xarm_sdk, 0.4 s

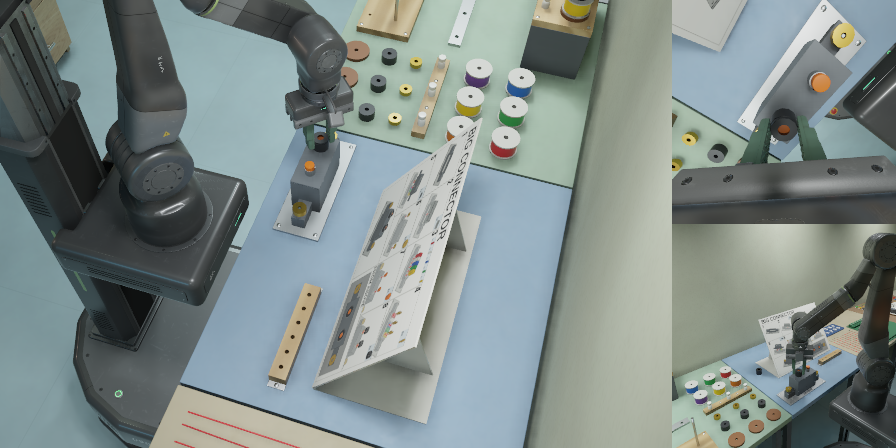R 304 177 111, -1 0 -100, -75 -66 0, 30. Base. Camera 604 -684 1188, -17 53 -83, 95 30 0
arm.set_servo_cartesian([304.4, 176.6, 110.9, 179.9, 0.4, -48.6])
arm.set_gripper_position(229)
base.move(0.0, 0.0, 0.0)

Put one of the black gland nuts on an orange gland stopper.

arm.set_servo_cartesian([305.9, 176.7, 109.6, 180.0, 0.0, -99.7])
arm.set_gripper_position(0)
base.move(0.0, -0.1, 0.0)
